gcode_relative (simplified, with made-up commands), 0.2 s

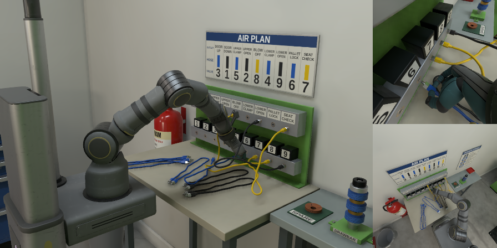R 606 -21 908, 51 45 -73, 2 -86 -51, 3, tips 15 27 92, 15 46 93, 5 37 52. Base. Camera -359 -955 1426, 58 76 -28, 80 -60 0

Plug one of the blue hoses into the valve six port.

G91 G1 X3.2 Y0.3 Z-0.4 A0.0 B0.0 C0.0 S0.0
